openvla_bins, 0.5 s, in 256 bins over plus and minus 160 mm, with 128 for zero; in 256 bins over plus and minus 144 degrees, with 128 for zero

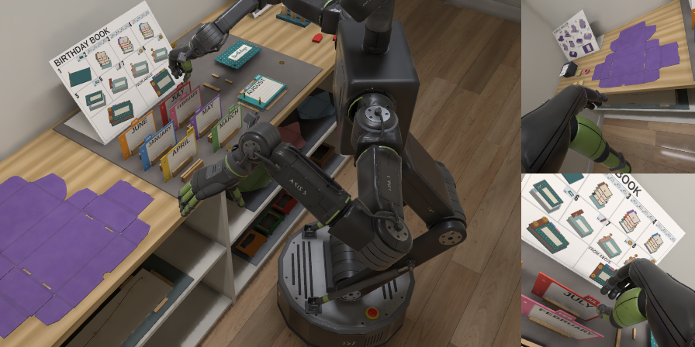R -253 -312 1733, -7 64 77, -81 -48 33, 15, tips 15 32 124, 21 62 125, 4 62 125, -12 62 122, -28 64 109. L -102 64 1169, 2 68 73, 100 0 -2, 96, tips 15 12 123, 21 -106 124, 4 -106 125, -13 -107 122, -28 -104 102. Base. Camera 1990, -2 -69 -73

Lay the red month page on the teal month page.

128 128 129 128 128 128 41 128 128 128 128 128 128 128 128 128 128 128 128 128 128 128 128 127 128 128 128 128 255 128 128 128 128 128 128 128 128 128 128 128 128 128 128 128 128 128 128
